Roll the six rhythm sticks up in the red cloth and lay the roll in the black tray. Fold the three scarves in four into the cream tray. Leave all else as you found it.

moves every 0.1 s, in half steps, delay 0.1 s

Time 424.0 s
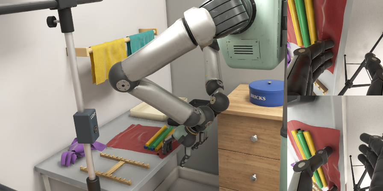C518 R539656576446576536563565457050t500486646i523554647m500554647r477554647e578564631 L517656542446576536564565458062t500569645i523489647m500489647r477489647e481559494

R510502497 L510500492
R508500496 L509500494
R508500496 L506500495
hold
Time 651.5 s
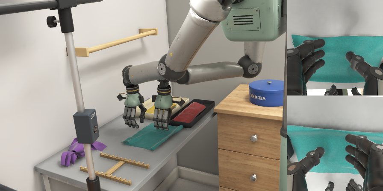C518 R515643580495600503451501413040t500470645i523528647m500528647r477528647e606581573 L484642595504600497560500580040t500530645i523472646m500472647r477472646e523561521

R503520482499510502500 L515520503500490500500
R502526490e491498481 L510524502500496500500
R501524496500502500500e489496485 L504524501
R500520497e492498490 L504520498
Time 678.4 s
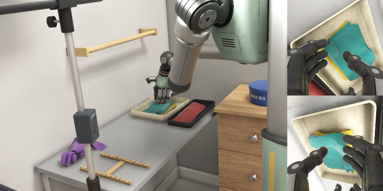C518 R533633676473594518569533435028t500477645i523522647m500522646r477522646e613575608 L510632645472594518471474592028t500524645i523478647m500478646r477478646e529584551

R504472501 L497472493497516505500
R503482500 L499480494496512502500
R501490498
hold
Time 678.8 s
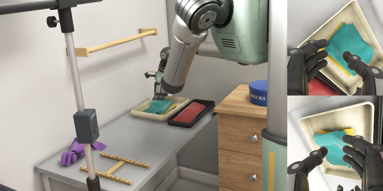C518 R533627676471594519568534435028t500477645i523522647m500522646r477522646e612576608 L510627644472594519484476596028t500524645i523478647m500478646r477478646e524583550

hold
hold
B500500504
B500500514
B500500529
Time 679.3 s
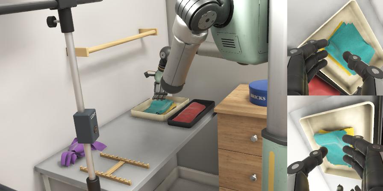C518 R533627676471594518568533435028t500477645i523522647m500522646r477522646e612576608 L509627643472594518483476596028t500524645i523478647m500478646r477478646e524583550

L498496496 B500500543
B500500555
R501498496500502500500 B500500564
B500500570
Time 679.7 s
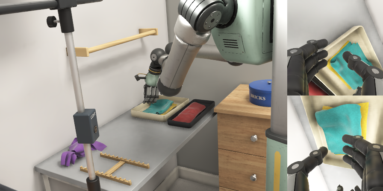C518 R514627667469594515576533444028t500477645i523522647m500522646r477522646e600576608 L494627631470594515472476593028t500524645i523478647m500478646r477478646e519583540

B500500571
R501496498 B500500570
B500500564
B500500554
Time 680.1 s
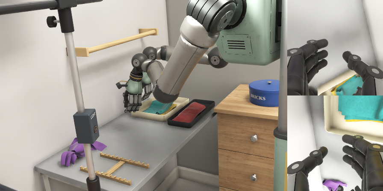C518 R483627644467594508585533460028t500477645i523522647m500522646r477522646e580576605 L471627605467594508452476585028t500524645i523478647m500478646r477478646e515583522

B500500545
L503498500 B500500530
B500500515
hold
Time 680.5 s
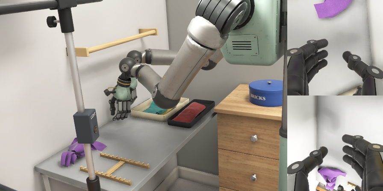C518 R465627625466594504590533473028t500477645i523522647m500522646r477522646e567576601 L459627585467594504441476577028t500524645i523478647m500478646r477478646e515583509

L503498500499500502500
L503498500
hold
hold
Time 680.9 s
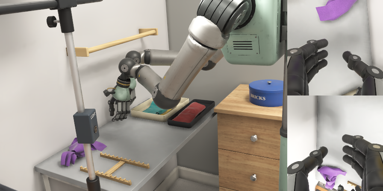C518 R465627626466594503590533473028t500477645i523522647m500522646r477522646e567576601 L460627585466594503441476577028t500524645i523478647m500478646r477478646e515583509

R507496497502500501500t500497500i500502500m500502500r500503500 L501498496498508499500
R512494496502502504500t500494500i500506500m500506500r500506500 L497498493497516498500t500497500i500502500m500501500r500502500
R520494497503502507500t500491500i500509500m500509500r500509500 L495498489494526498500t500499500i500501500r500501500
R522492496503502507500t500491500i500509500m500509500r500509500 L494496488494534498500t500498500i500502500
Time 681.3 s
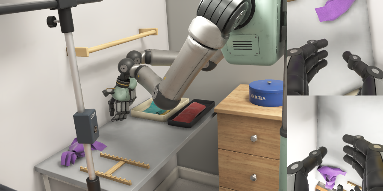C518 R467627625464593505589535473034t500473645i523525647m500526646r477526647e570579600 L459627585468594504447478582027t500523645i523479647m500479646r477479646e515584508

R525492496503504507500 L494496488493536495500t500500501i500501500
R523492495503504507500 L494498488493536495500t500500501i500499500
R523492495504502508500 L494498488492536497500t500501500i500499500
R522492496504502508500 L494498488492538497500
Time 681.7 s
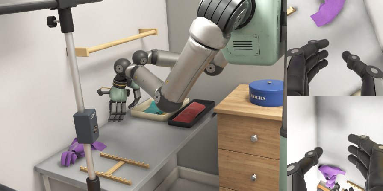C518 R471625625460592507587540471048t500466645i523532647m500533647r477533647e575583599 L457627583471596507468483593026t500522645i523480647m500479646r477479646e517586506

R525494496503502507500 L492496490492536497500
R525492496503504507500 L494498488492536497500
R522492496504504508500 L494498488493536495500
R522492496505502506500 L494498488493536495500
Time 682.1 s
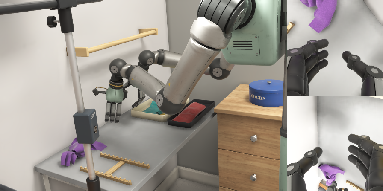C518 R476624624455589511584546471049t500466645i523533647m500533646r477533647e584589598 L456627580477597509498491600026t500523645i523479647m500479646r477479646e519587505

R525494496504502505500 L492498490494536498500
R525492496503502507500 L492500490494536498500
R523492495504502508500 L492500490493536495500
R522492493504504508500 L492500490493536495500
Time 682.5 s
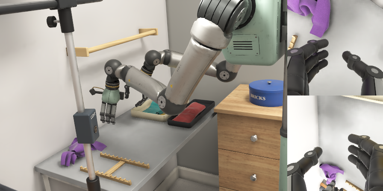C518 R480623623451586514581551471049t500466645i523533647m500533646r477533647e589591598 L454627578481598510522495597026t500523645i523479647m500479646r477479646e519587505

R522492496503504507500 L492500490492536497500
R523490495503502507500 L492500490492536497500
R521490495503500510500 L492500490494536498500
R520490492505500511500 L492502490494536498500
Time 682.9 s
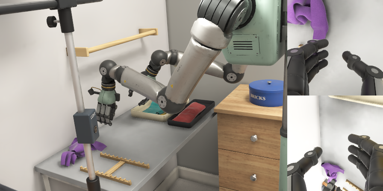C518 R486621622446583518577556471049t500466645i523533647m500533646r477533647e599594600 L452627576487599508551499586026t500523645i523479647m500479646r477479646e519586507

R521490495506498512500e545504517 L494502488494536498500
R519490494505496513500e547504516 L491502489496538499500
R519492494504496515500e547500521 L492504490497536500500
R519490494504496515500e548496526 L492504490496536499500
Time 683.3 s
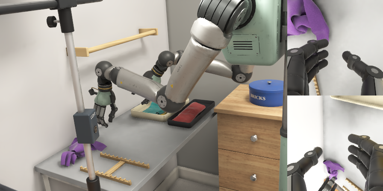C518 R489619621440577519573563474049t500466645i523533647m500533646r477533647e607595602 L450628574490599507571502571026t500523645i523479647m500479646r477479646e518586507

R519490494505496513500 L492504490496538499500
R517490493505496513500 L492504490497536500500
R517490493505496513500 L491506489497536500500
R517490493504494515500 L491506489496536499500
